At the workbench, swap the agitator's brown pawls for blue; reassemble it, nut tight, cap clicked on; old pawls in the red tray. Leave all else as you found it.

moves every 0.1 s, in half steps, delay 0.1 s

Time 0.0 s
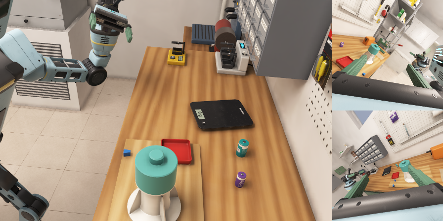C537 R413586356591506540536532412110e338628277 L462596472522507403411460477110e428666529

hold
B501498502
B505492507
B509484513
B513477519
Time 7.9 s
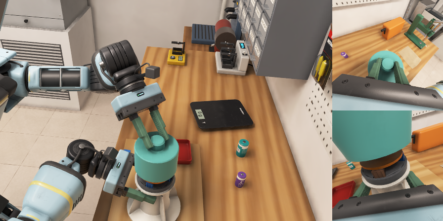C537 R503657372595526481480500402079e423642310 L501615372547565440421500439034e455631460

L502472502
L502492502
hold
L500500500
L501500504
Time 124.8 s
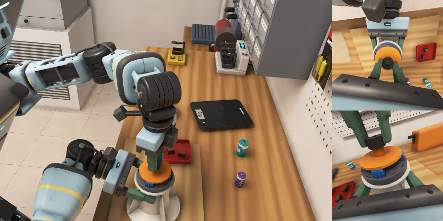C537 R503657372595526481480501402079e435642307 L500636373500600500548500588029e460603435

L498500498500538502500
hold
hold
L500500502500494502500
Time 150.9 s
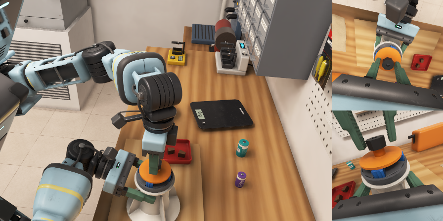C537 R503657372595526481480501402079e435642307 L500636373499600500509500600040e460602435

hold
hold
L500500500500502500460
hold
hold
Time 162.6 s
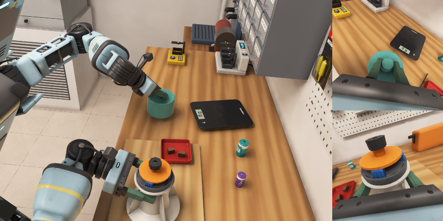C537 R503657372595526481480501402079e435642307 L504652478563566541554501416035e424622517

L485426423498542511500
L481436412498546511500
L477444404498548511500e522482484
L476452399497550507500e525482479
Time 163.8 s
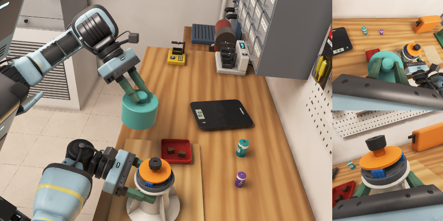C537 R503657372595526481480501402079e435642307 L488617416560572464449499414035e437607505

L473470405494534489500e528480461
L479476425495526493500e524486465
L485484448495516495500e518492475
L492492475497508496500e508494486
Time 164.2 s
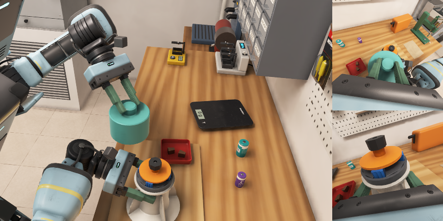C537 R503657372595526481480501402079e435642307 L483611396553566447428501430035e443603496

L499498492
hold
hold
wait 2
L516500485
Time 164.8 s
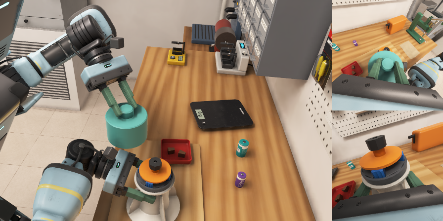C537 R503657372595526481480501402079e435642307 L482610392552565444426501433035e444602494

L535500466
L553502444500500502500
L566502434498500502500
L567510431e533496435
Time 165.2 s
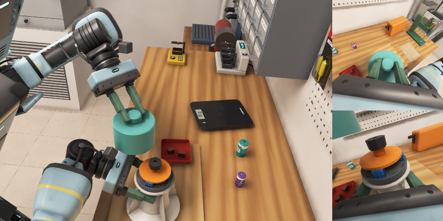C537 R503657372595526481480501402079e435642307 L489610385551565444426501433035e449601487

L559524441e529504444
L535544466e520516472
L512558490e510526500
L500552500e504520510
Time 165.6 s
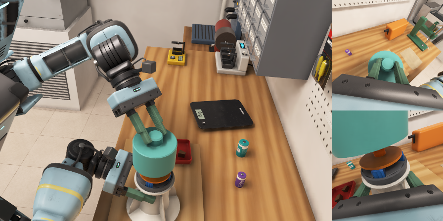C537 R503657372595526481480501402079e435642307 L501616373551565444426500433035e455602476

L498536500
L498528500
L498524500
L500514502
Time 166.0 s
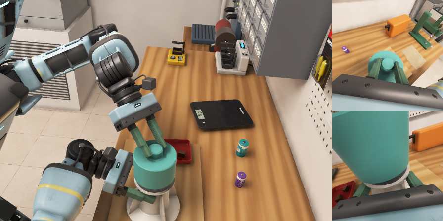C537 R503657372595526481480501402079e435642307 L501625373551565444426500433035e456606477

hold
L500500500
hold
hold
L500506500
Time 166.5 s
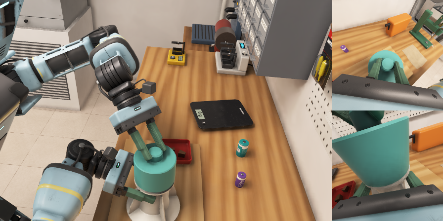C537 R503657372595526481480501402079e435642307 L501627373551565444426500433035e456607478

L500512502
L500514502
L500518502
L500522502
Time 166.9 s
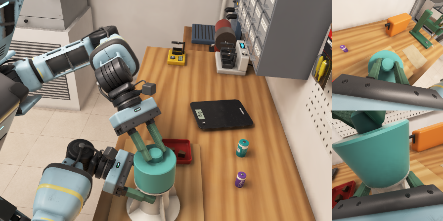C537 R503657372595526481480501402079e435642307 L501628373551564443426500433035e456608478

L500528502
hold
hold
hold
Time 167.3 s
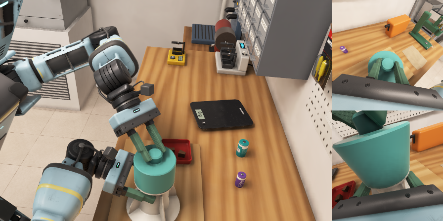C537 R503657372595526481480501402079e435642307 L501628373553562442426500433035e456609479

L501520504
L501510504
L500504502
L500498502
L499496504
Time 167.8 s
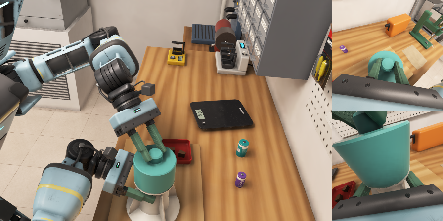C537 R503657372595526481480501402079e435642307 L501628373552564443426500433035e456608478

hold
L500496502
hold
hold
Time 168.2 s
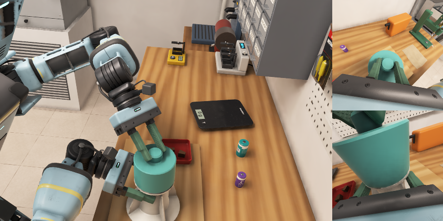C537 R503657372595526481480501402079e435642307 L501628373551565443426500433035e456608478

L500498500
L500496500
hold
hold
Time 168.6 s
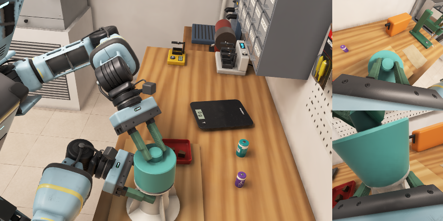C537 R503657372595526481480501402079e435642307 L501627373551565444426500433035e456608478

hold
L500498500
L500496500
L500504500
L500514500
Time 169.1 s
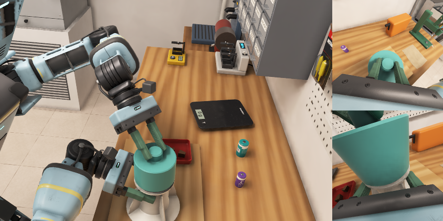C537 R503657372595526481480501402079e435642307 L501627373551565444426500433035e456608478

L500520500
L500520500
L500528500
L500534502
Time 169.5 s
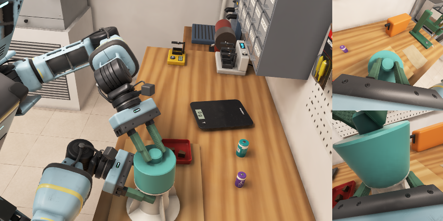C537 R503657372595526481480501402079e435642307 L501628373552563443426501433035e456609478

hold
hold
L500524502e500496498
L500512502
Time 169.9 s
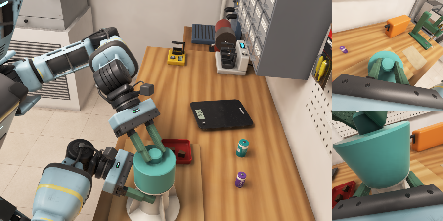C537 R503657372595526481480501402079e435642307 L501628373553562442426500433035e456610479

L500502502
L500494502
L498492502
L498494502
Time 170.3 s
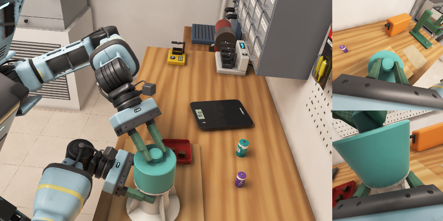C537 R503657372595526481480501402079e435642307 L501628373551564443426500433035e456608478

hold
hold
L500486500
L500476498
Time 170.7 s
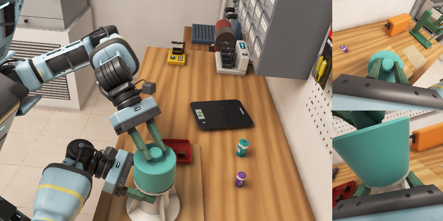C537 R503657372595526481480501402079e435642307 L501627373551565444426500433035e456607478

L500480498
L500494498
L500510500
L500522500
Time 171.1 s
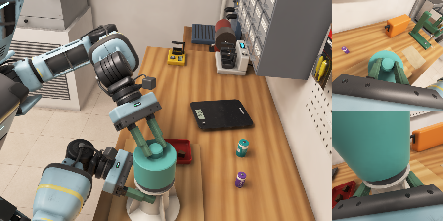C537 R503657372595526481480501402079e435642307 L501624373551565444426500433035e456606477

L500526500
L500522500
L500520500
L500524500
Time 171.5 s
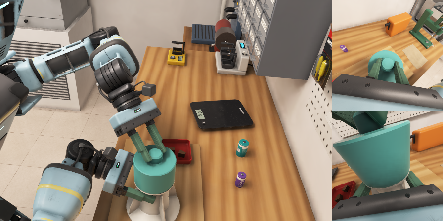C537 R503657372595526481480501402079e435642307 L501628373551565443426500433035e456608477

L500530500
L500536500
hold
L500536500
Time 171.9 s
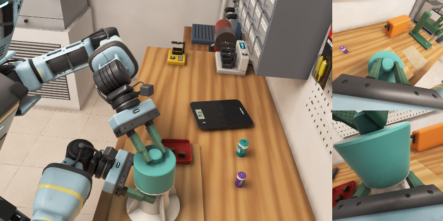C537 R503657372595526481480501402079e435642307 L501629373553562442426501433035e456609478

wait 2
L498526500e501498496
L498516500e499488494
L498506500e501490492
L498498500
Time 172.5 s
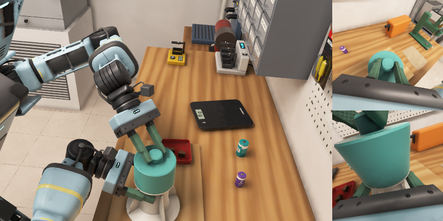C537 R503657372595526481480501402079e435642307 L501629373553562442426501433035e456608478

L498496500
hold
hold
R500498500 L500498500
R500496500502500500531 L500502500500500500540
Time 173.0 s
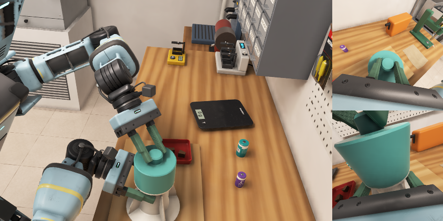C537 R503657372595526481480501402079e435642307 L501629373552565444426501433035e456608477

hold
hold
hold
hold
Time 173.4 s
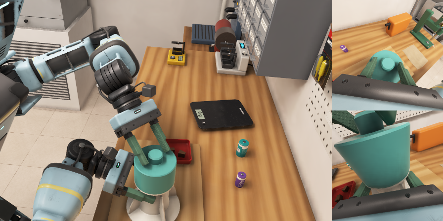C537 R503657372595526481480501402079e435642307 L501629373552565444426501433064e456608477

hold
R498502502500500500500
hold
R496500501 L498498502500500500509
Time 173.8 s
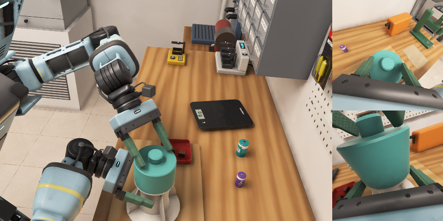C537 R503656372595526481480502402110e435642307 L501629373552565444426501433075e456608477

R480496503 L492488510
R459490507 L481476520500500498517
R439482513 L471460531
R427478515 L466444538502500500509
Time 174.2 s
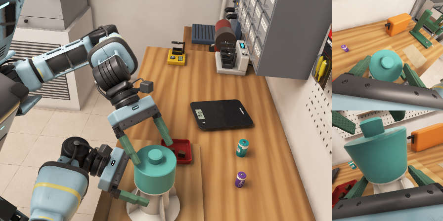C537 R498655373595526481480502402110e435642307 L499626375552564444426501433097e455607480

R425472515 L468436536
R429470514 L473440529500500500504
R443474512e505480517 L479452522e482478515
R459482509e507440515 L486466515e485480509
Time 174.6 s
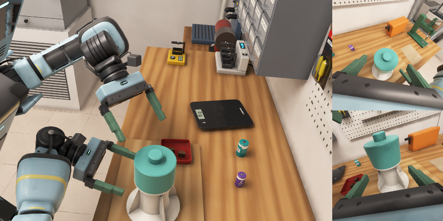C537 R482649376595525481480502402110e436640310 L492614382552564444426501433110e450603485

R478490504e505440505 L493482507
hold
R500500500 L502500500
hold
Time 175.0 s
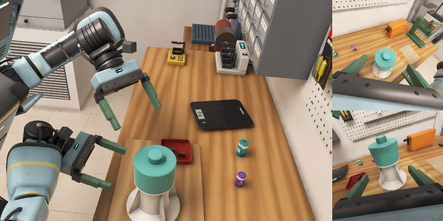C537 R477647377595525481480502402110e437631312 L490609385552564444426501433110e448600486

hold
hold
hold
hold
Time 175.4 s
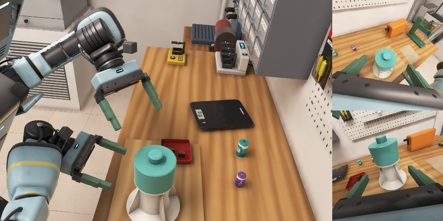C537 R477647377595525481480502402110e437632312 L490609384552564444426501433110e448600486

hold
hold
hold
hold
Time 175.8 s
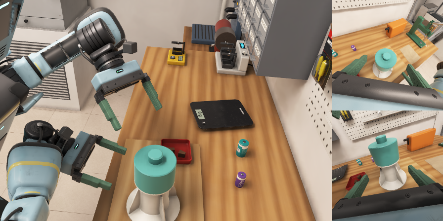C537 R477647377595526481480502402110e437632312 L490609384552564444426501433110e448600486

done
